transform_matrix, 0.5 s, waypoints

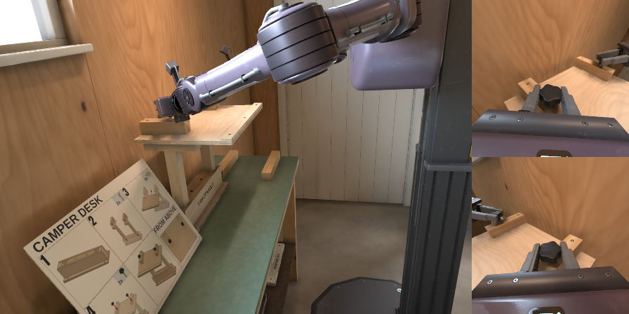R 629 -130 390, 67 67 -31, 71 -71 0, 36. L 627 128 391, 67 -67 -31, -71 -71 0, 37. Base. Camera 166 986 609, 29 -88 -37, -96 -27 -9
right matrix: 0.221 0.708 0.671 0.629 0.218 -0.706 0.674 -0.130 0.951 -0.003 -0.310 0.390; gripper: 0.036
left matrix: 0.220 -0.705 0.674 0.627 -0.214 -0.709 -0.672 0.128 0.952 0.003 -0.307 0.391; gripper: 0.037
base: 0.000 0.000 0.000

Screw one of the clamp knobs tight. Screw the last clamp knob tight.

right matrix: 0.219 0.708 0.671 0.629 0.226 -0.706 0.671 -0.129 0.949 0.004 -0.315 0.386; gripper: 0.050
left matrix: 0.224 -0.706 0.672 0.626 -0.222 -0.709 -0.670 0.128 0.949 0.001 -0.316 0.387; gripper: 0.051
